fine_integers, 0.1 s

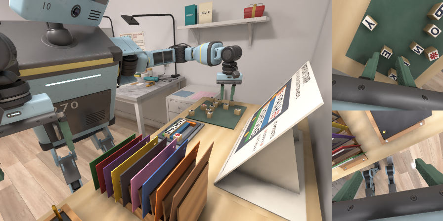R 406 -158 161, -1 0 -100, 0 -100 0, 110. L 407 600 74, -1 -1 -100, -84 -54 1, 35. Base. Camera 785 -124 366, -70 59 -41, 67 74 -7
40591,-15849,16137,31409,5,-90,11000,40701,60043,7361,27514,-14934,-83,3504,0,0,0

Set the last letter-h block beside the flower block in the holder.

40601,-15842,16134,31404,5,-96,11000,40549,65146,6927,27952,-14308,-13,3504,3,2,0
